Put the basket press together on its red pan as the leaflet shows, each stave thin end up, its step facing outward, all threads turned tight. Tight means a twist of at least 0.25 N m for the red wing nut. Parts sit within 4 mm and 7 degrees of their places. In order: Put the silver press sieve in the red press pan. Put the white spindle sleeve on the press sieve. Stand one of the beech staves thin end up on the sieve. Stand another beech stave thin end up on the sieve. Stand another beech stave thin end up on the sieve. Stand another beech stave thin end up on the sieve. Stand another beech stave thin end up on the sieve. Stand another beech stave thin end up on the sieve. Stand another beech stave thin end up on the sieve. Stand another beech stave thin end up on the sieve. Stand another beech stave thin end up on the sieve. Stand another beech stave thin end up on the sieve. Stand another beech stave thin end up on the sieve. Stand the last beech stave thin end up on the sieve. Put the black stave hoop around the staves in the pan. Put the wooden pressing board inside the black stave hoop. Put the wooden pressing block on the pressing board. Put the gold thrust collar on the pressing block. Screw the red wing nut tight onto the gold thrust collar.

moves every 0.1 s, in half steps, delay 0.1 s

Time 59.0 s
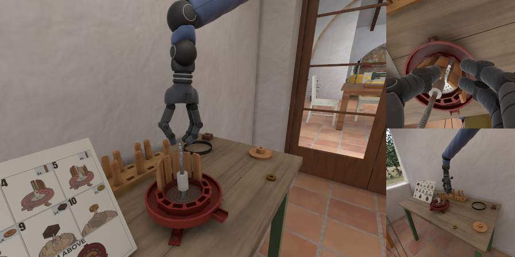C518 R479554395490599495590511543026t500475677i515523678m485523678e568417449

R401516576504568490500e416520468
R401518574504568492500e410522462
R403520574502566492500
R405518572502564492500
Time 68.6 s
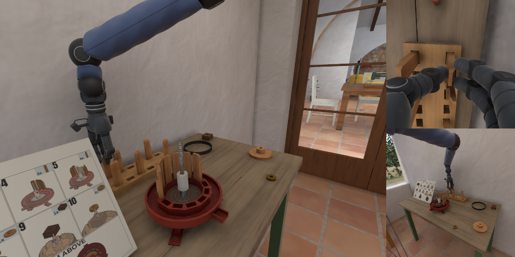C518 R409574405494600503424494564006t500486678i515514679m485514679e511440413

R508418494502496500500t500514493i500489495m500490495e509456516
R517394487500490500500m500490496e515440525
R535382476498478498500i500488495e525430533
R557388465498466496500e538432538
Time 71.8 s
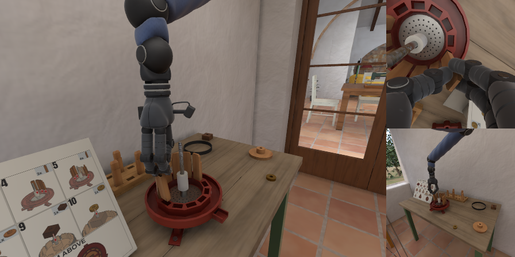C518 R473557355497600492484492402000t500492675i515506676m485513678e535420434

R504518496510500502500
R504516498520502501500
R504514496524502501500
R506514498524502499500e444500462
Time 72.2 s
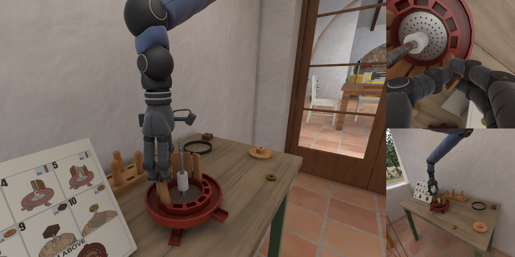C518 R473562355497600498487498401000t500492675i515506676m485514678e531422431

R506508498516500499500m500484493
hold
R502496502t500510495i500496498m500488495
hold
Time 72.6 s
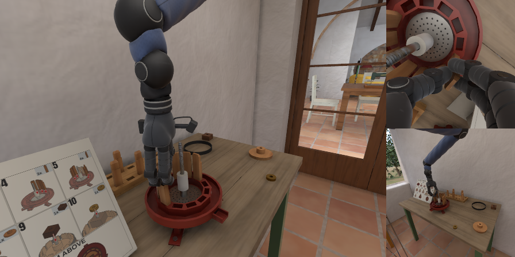C518 R474564355497600509487508401000t500491676i515505676m485514678e524422426

hold
R502498496t500504497i500502500m500492497
R502500496t500492500i500512502m500502499
R502498498t500484501i500515502m500508499
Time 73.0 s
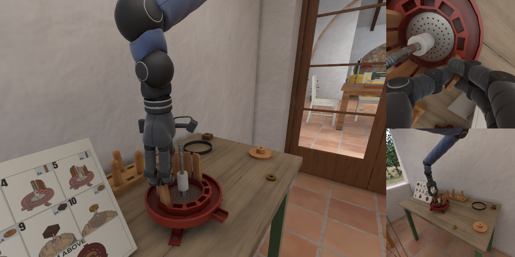C518 R474564355497600509487508401000t500491675i515505675m485515679e524422426

R502492498t500484502i500517503m500509500
R502476498t500490501i500510501
R500460498t500497500
R492444502500496500500
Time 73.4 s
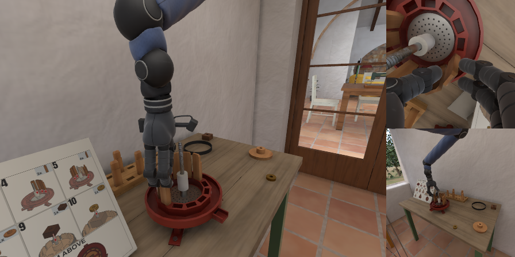C518 R474562355497600509487509401025t500475676i515522678m485523678e524421426

R480440511498488498500e513462511
R455460530496474498500e515468511
R430488549494462498500
R413510566494452498500
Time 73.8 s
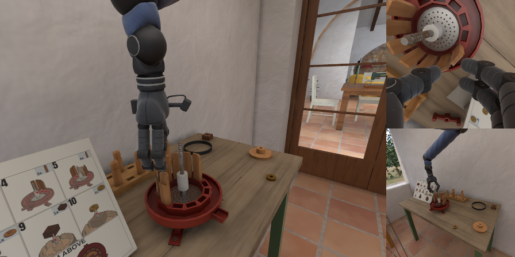C518 R469552358496600507497507400027t500475676i515524678m485524678e526414428

R405520570494448498500
R403526572494446496500e479502487
R403526570494444496500e465500476
R401524570494444498500e456504466
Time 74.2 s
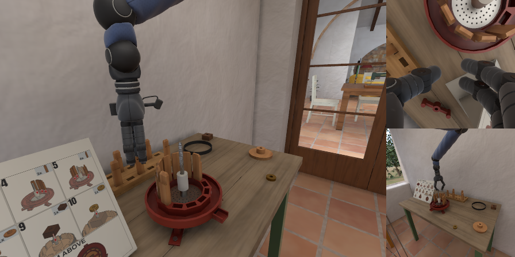C518 R450557373498600501533501406027t500475676i515524678m485524678e525414427

R403524568494446498500
R411520562496452496500
R428518553498460496500e452542456
R451514534500472500500e471542471
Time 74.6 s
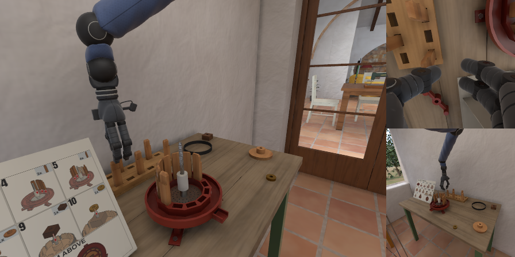C518 R429562388503600495567495426027t500475676i515524678m485524678e514416418

R477514519500484502500
R490504504502492502500
hold
hold
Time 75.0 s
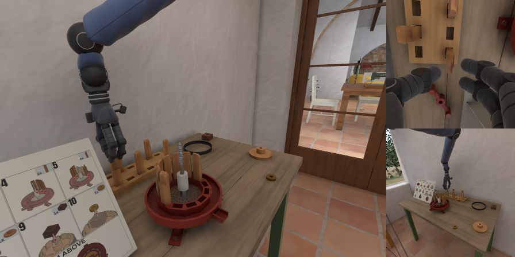C518 R422566394504600495577493436027t500475676i515524678m485524678e510421414

hold
R504520498502502500500t500503500i500496500m500496500
R506540498t500504500m500495500
R506542498502500498500i500496500m500495500
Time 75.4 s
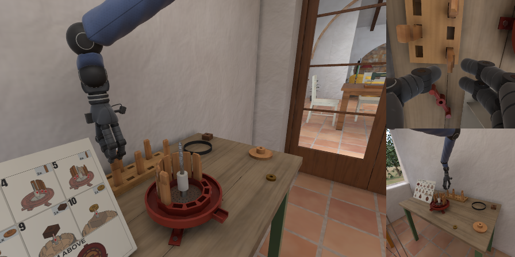C518 R422566393504600496577494436027t500475676i515524678m485524678e509421414

R502526498t500504500i500496500m500495500
R502512496t500504500i500496500m500495500
R502502496t500504500i500496500m500495500
Rt500504500i500496500m500495500
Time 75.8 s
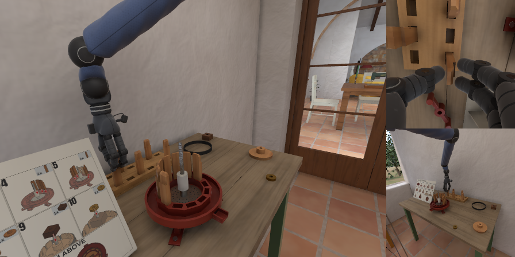C518 R422574394505600496577494436014t500481676i515518678m485517678e508426412

R502494498t500504501i500496501m500495500
R502476498t500504501i500495501m500495500
R502452496t500499500i500495500m500499500
R510416490500506502500t500503498i500497498m500497498e513452519
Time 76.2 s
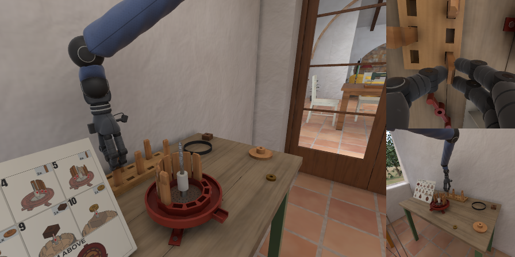C518 R422573394505600497577494436007t500484677i515514679m485512679e508425412

R521392479500512500500t500509496i500495497m500493497
R540384462500522500500t500515494i500492496m500490496
R559398439502532500500i500491496m500490496
R577418425502542500500m500489495e548466540
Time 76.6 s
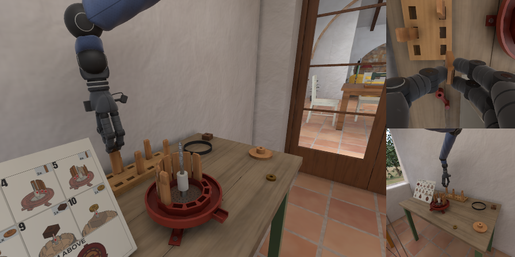C518 R426553389503600497571495430004t500485676i515512678m485511678e515413419

R586436414502548500500t500513494e544478534
R592450408502552500500e537492528
R596460406502554500500m500489496e531500523
R598462408502554498500e525498519
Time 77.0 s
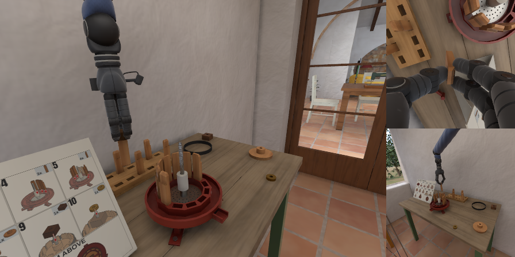C518 R444539373500600498544498410004t500486676i515512678m485511678e525407427

R602464415502552498500e521498515
R605464427502550498500e519496511
R604474443502546498500e521500513
R588508460502538498500e517518513
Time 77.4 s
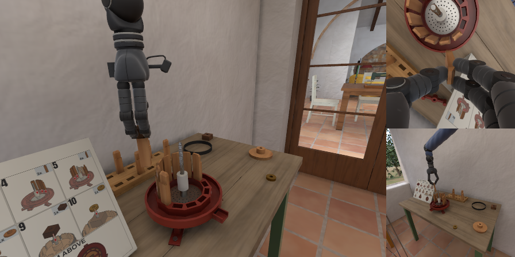C518 R465531356499600501507501400004t500486676i515512678m485511678e530405431

R567546475500528498500e508536508
R543588486500518496500
R524604491
R512590493500504498500
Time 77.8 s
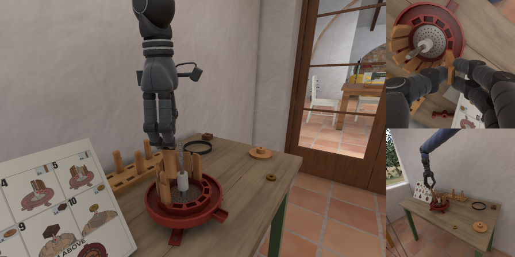C518 R479540351500600502485502401004t500486676i515512678m485511678e531412432

R508560496
R504526498500500502500
R504506498
hold
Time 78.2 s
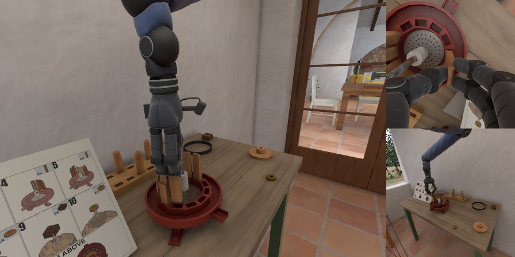C518 R481554350501600502483502401004t500486676i515512678m485511678e530422431

hold
R500508498498498500500e506506504
R500520496496496500500e508510506
R502522498
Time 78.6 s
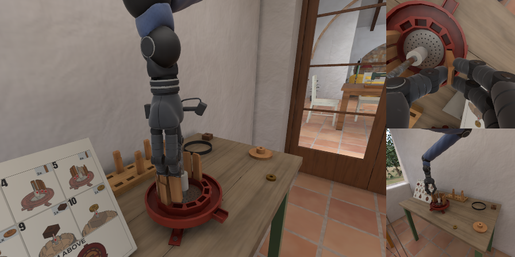C518 R481555350500600501484501401004t500486676i515512678m485511678e530422431

R502520498500500502500
R504520498510500500500
R502516498518500499500
R500514496522500497500
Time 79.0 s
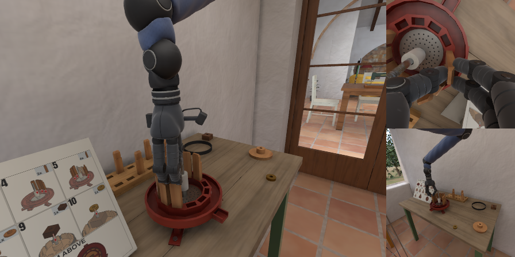C518 R481560350500600502485502401004t500486676i515512678m485511678e528425430

R500514498522500497500
R500508498516500497500
R502500500
hold
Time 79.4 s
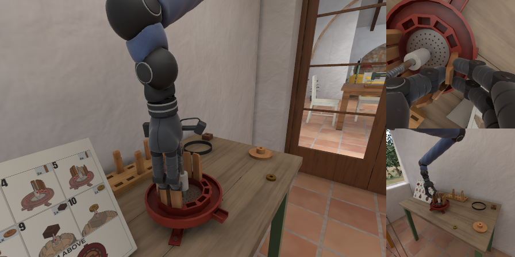C518 R480564351502599515485516402004t500485676i515512677m485511678e518426421

hold
R502498496t500511496i500494498m500492497
R502500496t500504499i500498500m500497499
Rt500499500i500501500m500501500
